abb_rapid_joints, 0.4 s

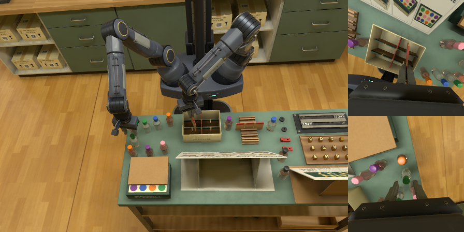R joints 22 23 12 95 -28 61 13, 460 -346 131, 0 0 -100, -19 -98 0, 40. L joints -36 38 8 96 -22 61 74, 384 -54 151, 0 -1 -100, 31 -95 0, 2. Torso joints 501. Base. Camera 1120 -7 1255, -55 -10 -83, -2 99 -10
T_ROB_R: MoveAbsJ [22.0,23.3,11.9,95.1,-28.3,60.8,13.4], vmax, fine, tool0;
T_ROB_R: g_MoveTo 40.3;
T_ROB_L: MoveAbsJ [-35.7,38.4,8.2,96.3,-22.3,61.4,74.4], vmax, fine, tool0;
T_ROB_L: g_MoveTo 1.9;
Set_torso [501.3];
Set_base [0.0,0.0,0.0];

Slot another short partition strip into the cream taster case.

T_ROB_L: MoveAbsJ [-35.7,38.8,8.0,96.8,-22.6,60.2,74.6], vmax, fine, tool0;
T_ROB_L: g_MoveTo 0.2;
